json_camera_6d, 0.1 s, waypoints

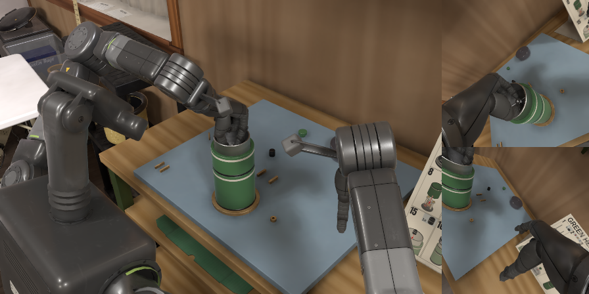R 223 99 797, 5 81 59, 34 -57 75, 96, tips 16 -12 123, 24 105 125, 6 106 125, -10 40 66, -21 39 59. L 25 -6 970, 6 80 59, -75 43 -50, 6, tips 15 -31 124, 16 -61 126, 7 -45 62, -11 -43 56, -22 -42 51. Base. Camera 745, -6 -81 -59
{"right": {"position": [0.223, 0.099, 0.797], "rotation": [-0.941, -0.158, 0.300, 0.335, -0.566, 0.753], "gripper": 0.096, "thumb": [0.016, -0.012, 0.123], "index": [0.024, 0.105, 0.125], "middle": [0.006, 0.106, 0.125], "ring": [-0.010, 0.040, 0.066], "little": [-0.021, 0.039, 0.059]}, "left": {"position": [0.025, -0.006, 0.970], "rotation": [0.653, 0.416, -0.632, -0.755, 0.426, -0.499], "gripper": 0.006, "thumb": [0.015, -0.031, 0.124], "index": [0.016, -0.061, 0.126], "middle": [0.007, -0.045, 0.062], "ring": [-0.011, -0.043, 0.056], "little": [-0.022, -0.042, 0.051]}, "base": [0.000, 0.000, 0.000]}

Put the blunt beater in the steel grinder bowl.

{"right": {"position": [0.223, 0.099, 0.797], "rotation": [-0.941, -0.158, 0.300, 0.335, -0.566, 0.753], "gripper": 0.096, "thumb": [0.016, -0.010, 0.123], "index": [0.024, 0.104, 0.125], "middle": [0.006, 0.105, 0.125], "ring": [-0.010, 0.041, 0.066], "little": [-0.021, 0.039, 0.059]}, "left": {"position": [0.024, -0.010, 0.968], "rotation": [0.642, 0.424, -0.639, -0.764, 0.418, -0.491], "gripper": 0.016, "thumb": [0.015, -0.024, 0.124], "index": [0.016, -0.068, 0.126], "middle": [0.007, -0.045, 0.062], "ring": [-0.010, -0.042, 0.056], "little": [-0.021, -0.041, 0.051]}, "base": [0.000, 0.000, -0.001]}
